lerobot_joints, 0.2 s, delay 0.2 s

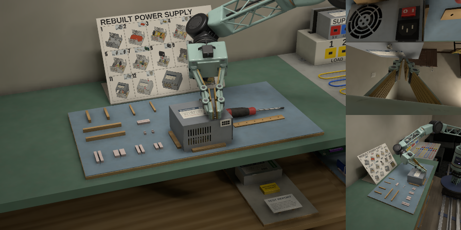R joints 12 72 46 57 101 56, 994 82 122, -24 89 -39, -97 -24 4, 8. Torso joints 67. Base. Camera 802 1435 816, 20 -86 -46, -98 -21 -3
{"j1.pos": 11.9, "j2.pos": 71.9, "j3.pos": 46.1, "j4.pos": 56.9, "j5.pos": 100.7, "j6.pos": 55.5, "grip.pos": 4, "t1.pos": 66.6, "forward.pos": 0.0, "left.pos": 0.0, "turn_left.pos": 0.0}

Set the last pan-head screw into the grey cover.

{"j1.pos": 11.9, "j2.pos": 71.9, "j3.pos": 46.1, "j4.pos": 56.9, "j5.pos": 100.7, "j6.pos": 55.5, "grip.pos": 13, "t1.pos": 66.6, "forward.pos": 0.0, "left.pos": 0.0, "turn_left.pos": 0.0}
